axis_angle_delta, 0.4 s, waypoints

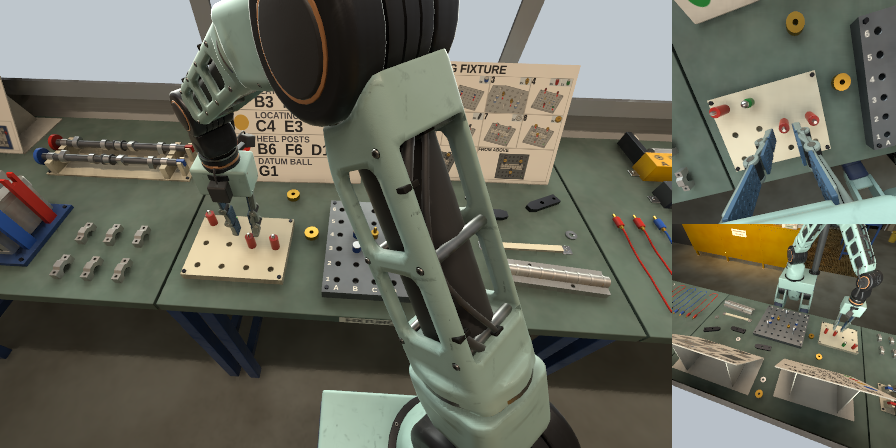R 413 359 92, 1 0 -100, -1 -100 0, 32. Base. Camera -4 139 625, 63 4 -77, 6 -100 0

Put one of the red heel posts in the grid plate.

position: 0.1 -0.1 -3.4; rotation: 0.61 -0.76 -0.21 0.1
base: 0.0 0.0 0.0
